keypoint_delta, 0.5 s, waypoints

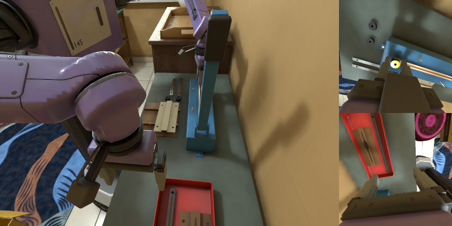R -81 328 170, 0 100 0, -99 0 12, 94. L 123 425 684, 0 100 0, 4 0 -100, 32. Base. Camera 524, -3 67 74, 100 4 0

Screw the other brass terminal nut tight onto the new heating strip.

R500500500 L500500501522500518479501479 B500500500
